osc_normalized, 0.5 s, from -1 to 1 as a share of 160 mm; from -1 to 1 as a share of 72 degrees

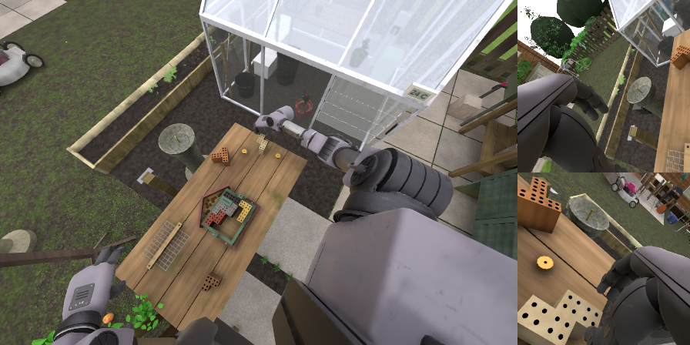R 457 -556 102, 0 0 -100, 100 8 0, 44, tips 15 18 124, 23 76 125, 5 76 125, -11 40 66, -27 37 59. L 480 200 422, 34 -2 -94, -63 74 -24, 72, tips 15 -4 124, 24 -90 126, 5 -90 125, -11 -40 66, -27 -38 59. Base. Head -60 69. Camera 188 -49 954, 18 -31 -93, -87 -50 0

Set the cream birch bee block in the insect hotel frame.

[0.002, 0.003, -0.186, 0.000, 0.000, 0.000, 0.09, 0.000, 0.000, 0.000, 0.000, 0.000, 0.000, 0.000, 0.000, 0.000, 0.000, 0.000, 0.000, 0.000, 0.000, 0.000, 0.000, 0.000, 0.000, 0.000, 0.000, 0.000, -0.49, 0.000, 0.000, 0.000, 0.000, 0.000, 0.000, 0.000, 0.000, 0.000, 0.000, 0.000, 0.000, 0.000, 0.000, 0.000, 0.000, 0.000, 0.000, 0.000, 0.000]
